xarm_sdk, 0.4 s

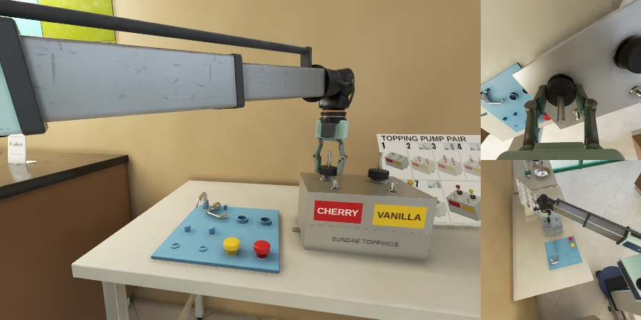R 653 680 960, 0 0 -100, 90 -45 0, 48. Base. Camera 507 38 1100, -16 97 -19, 99 16 1
arm.set_servo_cartesian([652.5, 680.4, 959.8, -179.9, -0.1, 63.5])
arm.set_gripper_position(424)
base.move(0.0, 0.0, 0.0)

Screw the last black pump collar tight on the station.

arm.set_servo_cartesian([652.6, 680.4, 959.8, -179.8, -0.1, 63.6])
arm.set_gripper_position(557)
base.move(-0.1, 0.0, 0.0)
